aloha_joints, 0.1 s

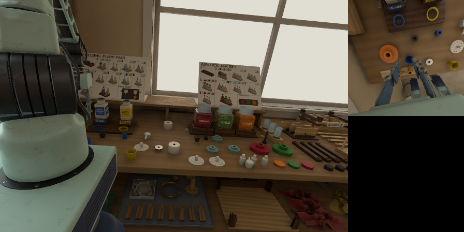R joints -33 27 -16 113 10 41 6, 448 150 1002, 0 -1 -100, 9 -100 1, 40. Torso joints 443. Base. Camera -255 -218 1289, 94 -4 -35, -2 -100 8
[-0.580, 0.476, -0.278, 1.970, 0.177, 0.720, 0.108, 0.29, 0.443, 0.000, 0.000, 0.000]

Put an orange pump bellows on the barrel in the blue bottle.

[-0.685, 0.450, -0.269, 2.092, 0.186, 0.633, 0.243, 0.29, 0.443, 0.000, 0.000, 0.000]
